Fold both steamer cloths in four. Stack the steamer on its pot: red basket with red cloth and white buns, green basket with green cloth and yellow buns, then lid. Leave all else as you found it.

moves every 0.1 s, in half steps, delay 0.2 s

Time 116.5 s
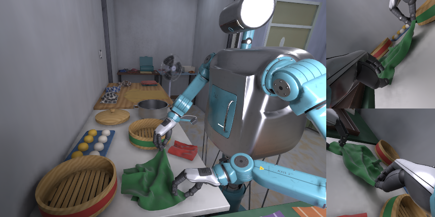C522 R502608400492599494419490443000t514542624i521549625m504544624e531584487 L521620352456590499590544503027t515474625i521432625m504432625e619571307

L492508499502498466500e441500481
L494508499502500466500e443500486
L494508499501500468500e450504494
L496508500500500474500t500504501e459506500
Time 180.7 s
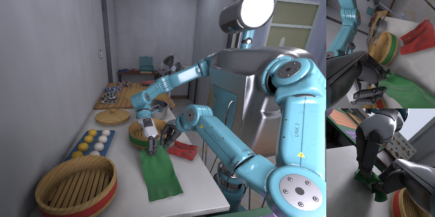C522 R494598381508599487529486405000t515537624i521550625m503548626e503552476 L506593388460592499529512405000t513461625i521450626m505449625e566567305

R496432520490506493500 L500428504513514499500
R496432520492504494500 L501432507512512498500
R497436523492504494500 L500436509510510498500
R496440524493504495500 L500440511507510499500
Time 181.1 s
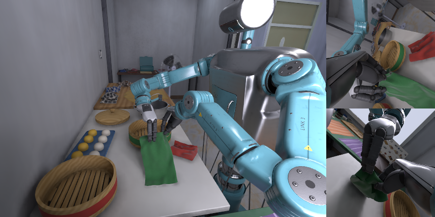C522 R493584384511597480524478405000t515537624i521550625m504548626e501548482 L506578389460591511520520404000t513461625i521450626m505449625e563560301

R495446526493504495500i498481491 L500444515507508499500
R496450529495504496500 L499450522507506499500
R497454532497504497500 L500454526505506498500
R497458532497504497500 L499458528505506498500
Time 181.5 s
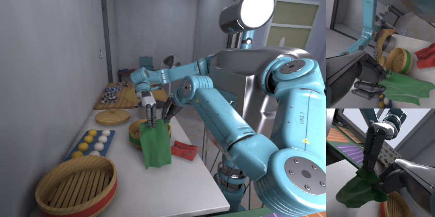C522 R492572389514596475521473406000t516537624i521550626m504548626e500544488 L506565392462591518514525404000t513461625i521450625m505449625e558555301

R495462531e503482529 L496462529504506500500
R496468529497502497500e503482529 L496466529503504499500
R496468529497502497500 L497468527503504499500
R497472527497502497500 L499472528
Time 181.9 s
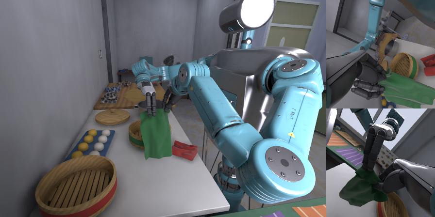C522 R492563395515595473518471406000t516537624i522550626m504548626e501541495 L506557398464590523510528405000t513461625i521450625m505449625e551553305

R498476525 L500476526
R499486517 L500486515
L500494504
hold
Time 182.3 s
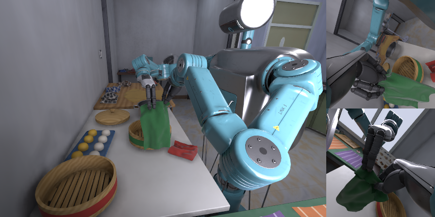C522 R491558401516595472516469406000t516537624i522550626m504548626e501538500 L506552403465590524509529405000t513461625i521450625m505449625e544551310

hold
R500500500
L500500500
hold
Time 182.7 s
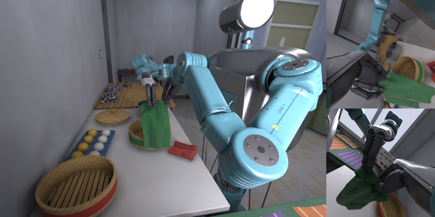C522 R491557401516595472516469406000t516537624i522550626m504548626e502538501 L506551403465590524509529405000t513461625i521450625m505449625e543550310

hold
hold
hold
hold
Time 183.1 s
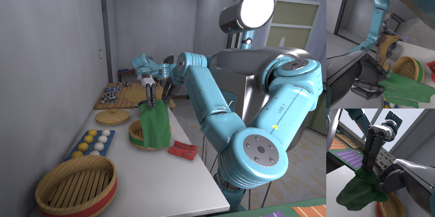C522 R491557401516595472516469406000t516537624i522550626m504548626e502538501 L506551403465590524509529405000t513461625i521450625m505449625e543550310

hold
R497494512 L497494512503502499500
R493488525502500501500 L493488525
R490486533 L492486534
R492486534503500499500 L494486534502500501500
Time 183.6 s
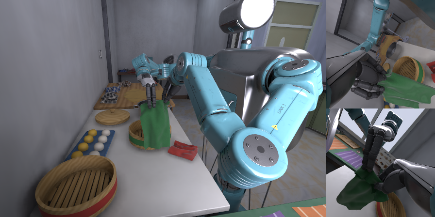C522 R491557401516595472516469406000t516537624i522550626m504548626e502538501 L505551404465590525509530405000t513461625i521450625m505449625e543550311

R491486535504500500500 L494486534
R490486537 L492486538
R489488541504500502500 L491486542502500501500
R489490545 L491490546504502502500
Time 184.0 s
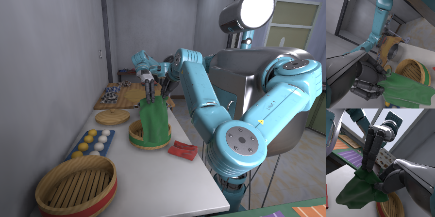C522 R490554409516595474516471406000t516537624i522550626m504548626e503536506 L504548411465590526509531405000t513461625i521450625m505449625e537549317

R487494549504500500500 L490492548
R487498551504498500500 L488496552
R486500557506498501500e515488531 L487500555502500501500
R487500560506500501500e518486534 L487500560504500502500
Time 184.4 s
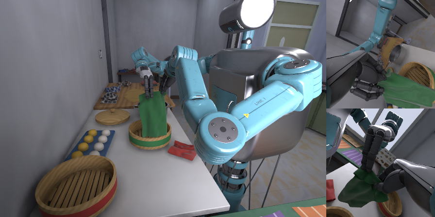C522 R487552418515596476516473405000t516537624i522550626m504548626e505535511 L502546420465589528507532406000t513461625i521450625m505449625e532548325

R486500562506500501500 L487502564504500502500
R486502563506500501500 L488502567504500502500
R485504565506498501500 L487504566504502500500
R484506567506498501500 L487504566504502500500
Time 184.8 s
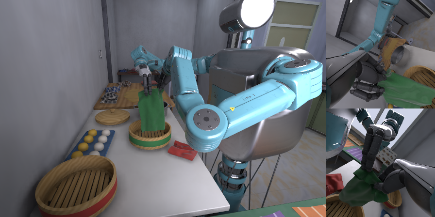C522 R485552430514597480517477404000t516537624i522550626m504548626e509533518 L499546433465589529507534406000t513461625i521450625m505449625e527547335

R485506565508500501500 L487504564504500502500
R486506563508500501500 L487504564504500502500
R486508562508498501500 L489508565504502502500e490492548
R486512562508498501500 L489512565504502502500e488478538
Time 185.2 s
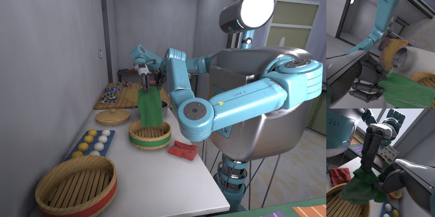C522 R482553444514598484518482403000t516537624i522550626m504548626e513532524 L496547446465588532506536407000t513461625i521450625m505449625e524547347

R487516560510498502500 L488516562506500502500e487466529
R488520558510500502500 L490520559e489462526
R489524550510500502500 L491524551504502500500e491470525
R491526540508498501500 L492526543504502500500e493478521
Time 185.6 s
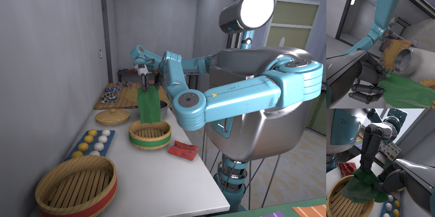C522 R479555457513599490519488403000t516537624i522550626m504548626e517531528 L494549460464587534505538408000t513461625i521450625m505449625e522543355

R492528529508498501500 L494526530e496482514
R496528520 L496526520e497482507
R497530512506500502500 L499530513e497484503
R499534508 L499534508e497488501
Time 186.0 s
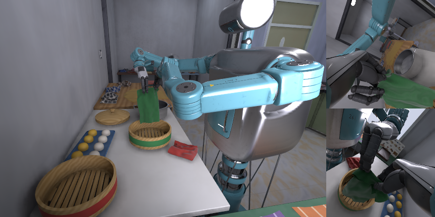C522 R477561466512599496520494402000t516537624i522550626m504548626e519531530 L492554469464586536505540408000t513461625i521450625m505449625e520537360

R498536506504500500500 L498536506e498492499
R498534504504500500500 L500534504e500502500
R500522500 L501522503
R500508500
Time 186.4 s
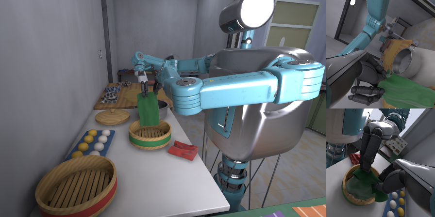C522 R477567468511599499520497402000t516537624i522550626m504548626e520533531 L491561471464586536505540409000t513461625i521450625m505449625e520535361

hold
hold
hold
hold
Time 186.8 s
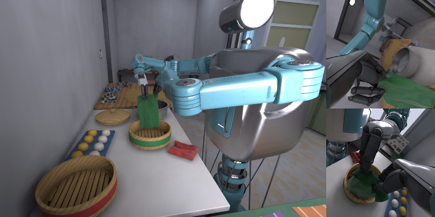C522 R477570469511599500520498402000t516537624i522550626m504548626e520534531 L492564471464586536505540409000t513461625i521450625m505449625e520536361

hold
hold
hold
hold
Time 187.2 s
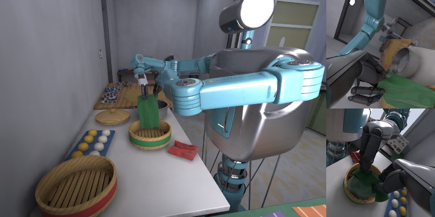C522 R477570469511599500520498402000t516537624i522550626m504548626e520534531 L492564471464586536505540409000t513461625i521450625m505449625e520536361

R501506494 L501506492
R502512486 L504512486
R504516480 L503516482498500499500
R505518478 L504518480496498500500
R504520476 L506518476
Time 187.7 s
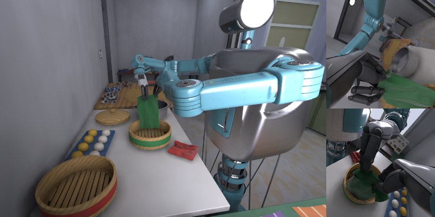C522 R477571467511599500519498402000t516537624i522550626m504548626e520534531 L492565470464586536505540409000t513461625i521450625m505449625e520536359

R506522472e494504493 L506520472496498498500
R505522469497500501500 L505522467494498498500
R506522466 L508522466494498498500
R508524466498500499500 L508524466494498499500
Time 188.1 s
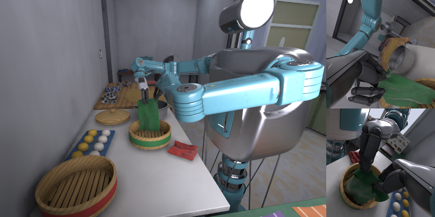C522 R478575462511599500520498402000t516537624i522550626m504548626e519536529 L493569465464587534506538408000t513461625i521450625m505449625e521539355

R506524466498500499500 L507524468494498499500
R505524469 L506524470494498499500
R506524472498500499500 L506522472494498498500
R507520475 L507520475494500498500
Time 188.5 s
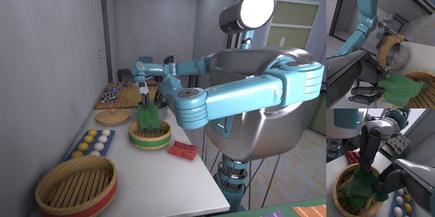C522 R479580455511599499520497402000t516537624i522550626m504548626e517538527 L494574458464589530507534406000t513461625i521450625m505449625e522541350

R506518476497500501500 L505518478
R504516480 L504516480496500498500
R503514484 L503514482
R502508490 L502508490498498499500
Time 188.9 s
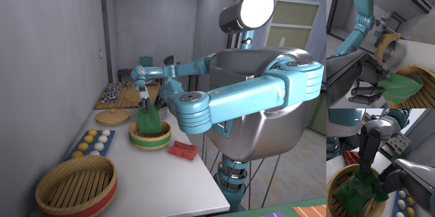C522 R480584450511599498520496402000t516537624i522550626m504548626e516541524 L495578453465590526508531405000t513461625i521450625m505449625e523542345

hold
hold
hold
hold
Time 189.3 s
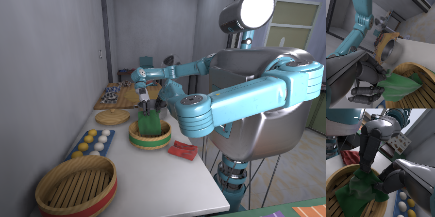C522 R481586447511599497520495402000t516537624i522550626m504548626e516542523 L496580450465590525509530405000t513461625i521450625m505449625e523543344

hold
R501506494498500499500 L501504492
R502510486 L502510486497500501500
R502514479 L504514480
R504514476 L505514478498498499500
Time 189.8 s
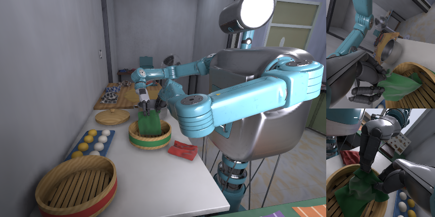C522 R481587447511599496520494402000t516537624i522550626m504548626e516542523 L496581449465590525509529405000t513461625i521450625m505449625e523543343

R505516474 L504516476496498498500
R506518470498500499500 L506518472
R505520467 L506520470496500500500
R507520464 L505522467496498498500
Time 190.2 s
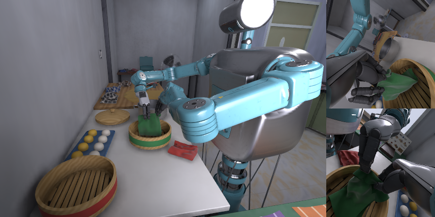C522 R482590441511599496520494402000t516537624i522550626m504548626e514544521 L497584445465591522510527404000t513461625i521450625m505449625e525544340

R507520464e491508481 L506520466494498498500
R507520464497500501500e491508481 L506520466494498498500
R506518466 L506518470496500500500
R505518467 L506518472496498500500
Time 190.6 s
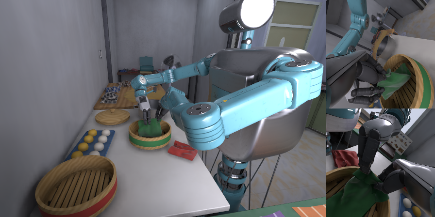C522 R483594434512599496520493402000t516537624i522550626m504548626e512547516 L498588438466592519511524404000t513461625i521450625m505449625e527545334

R504516471498502499500 L505516474496498498500
R505514474 L504516476496498498500
R505512478498500499500 L503514477496500498500e505494485
R503510482 L503510482e503492488
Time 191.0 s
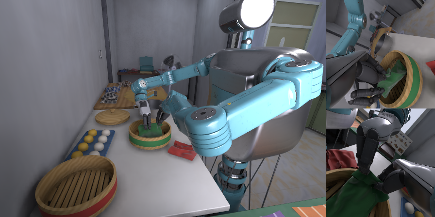C522 R484598428512599494519492402000t516537624i522550626m504548626e511549512 L499592432466593516512522403000t513461625i521450625m505449625e529546330

R500506489 L502504490498500499500
hold
hold
R500500500
